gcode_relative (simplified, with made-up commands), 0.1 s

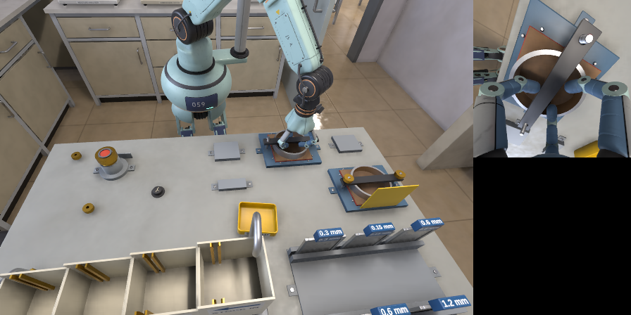R 428 268 866, -7 0 -100, 99 -13 -7, 43, tips 0 -29 133, 26 15 133, -26 15 133. Base. Camera 929 -84 1457, -62 18 -76, 24 97 4

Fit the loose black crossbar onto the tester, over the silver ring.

G91 G1 X0.2 Y-0.1 Z0.9 A0.2 B-1.0 C0.0 S40.0
